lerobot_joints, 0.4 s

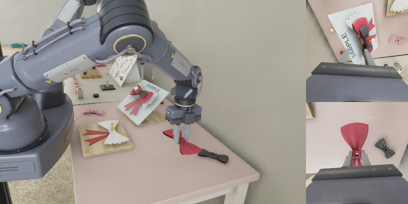R joints 10 58 31 81 -54 62 -59, 550 -122 83, 0 0 -100, 98 19 0, 25. L joints 13 31 15 91 -36 65 -76, 500 278 198, 0 8 -100, -100 7 0, 42. Torso joints 508. Base. Camera 310 -743 467, 20 91 -36, 98 -19 5
{"right_j1.pos": 9.8, "right_j2.pos": 57.9, "right_j3.pos": 31.0, "right_j4.pos": 81.4, "right_j5.pos": -54.1, "right_j6.pos": 62.3, "right_j7.pos": -58.6, "right_grip.pos": 23, "left_j1.pos": 12.6, "left_j2.pos": 30.5, "left_j3.pos": 15.3, "left_j4.pos": 90.7, "left_j5.pos": -36.1, "left_j6.pos": 64.7, "left_j7.pos": -76.2, "left_grip.pos": 38, "t1.pos": 507.9, "forward.pos": 0.0, "left.pos": 0.0, "turn_left.pos": 0.0}

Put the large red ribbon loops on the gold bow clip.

{"right_j1.pos": 9.7, "right_j2.pos": 57.6, "right_j3.pos": 31.2, "right_j4.pos": 81.6, "right_j5.pos": -53.6, "right_j6.pos": 62.9, "right_j7.pos": -58.6, "right_grip.pos": 0, "left_j1.pos": 17.5, "left_j2.pos": 39.1, "left_j3.pos": 14.5, "left_j4.pos": 72.0, "left_j5.pos": -37.1, "left_j6.pos": 69.9, "left_j7.pos": -91.3, "left_grip.pos": 38, "t1.pos": 507.0, "forward.pos": 0.2, "left.pos": 0.1, "turn_left.pos": 0.0}
